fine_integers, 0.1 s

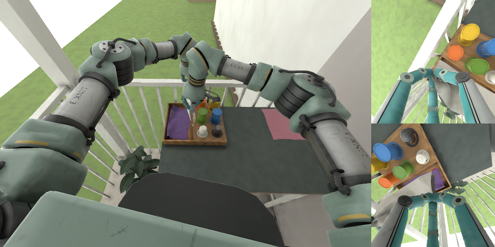R 527 79 264, 8 12 -99, -65 76 4, 0, tips 0 -8 144, 5 2 143, -8 4 144. L 746 119 260, 44 -3 -90, -31 -94 -12, 3, tips 0 12 145, 7 -4 145, -7 -4 145. Base. Head 12 52. Camera 98 15 707, 61 12 -79, 20 -98 0
52669,7875,26436,-10403,28421,1239,0,0,-784,14410,544,192,14270,-821,411,14376,74650,11865,26043,-29724,5117,-7043,285,0,1162,14523,722,-403,14453,-717,-439,14458,0,0,0,2010,9012

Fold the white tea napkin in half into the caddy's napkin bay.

52665,7888,26438,-10405,28416,1238,0,0,-14,13992,-429,-264,13667,382,-199,13663,74650,11871,26046,-29730,5115,-7052,0,0,951,14416,325,-196,14247,-330,-154,14247,1,-11,-2,2029,9011
